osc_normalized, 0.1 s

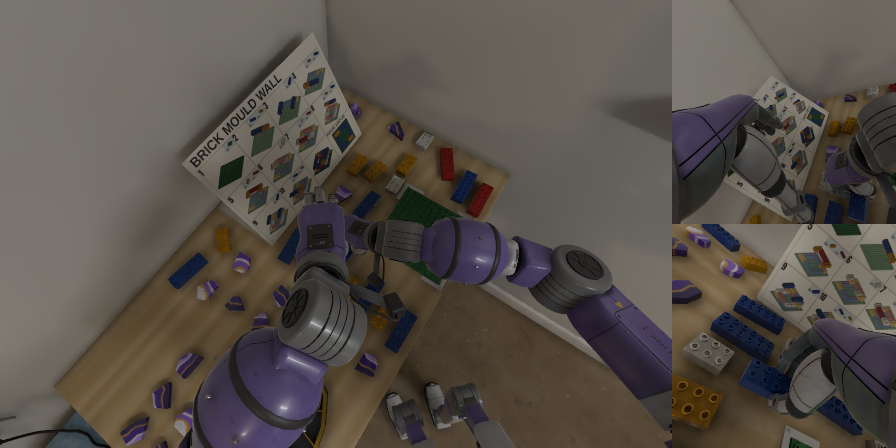R 576 169 43, 0 1 -100, 77 63 1, 26, tips 15 25 124, 23 65 126, 6 66 125, -10 40 64. L 539 212 279, 26 -5 -97, -95 16 -26, 96, tips 15 12 123, 21 -106 124, 4 -106 125, -13 -107 122. Base. Camera 370 236 769, 35 -7 -94, -26 -97 -2

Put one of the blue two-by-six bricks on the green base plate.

[0.024, -0.121, 0.054, 0.000, 0.000, 0.000, 0.78, -0.003, 0.008, -0.001, 0.004, -0.016, -0.001, -0.003, -0.014, -0.002, 0.000, 0.000, -0.008, 0.000, 0.000, 0.000, 0.000, 0.000, 0.000, -1.00, 0.000, 0.000, 0.000, 0.000, 0.000, 0.000, 0.000, 0.000, 0.000, 0.000, 0.000, 0.000, 0.000, 0.000, 0.000]
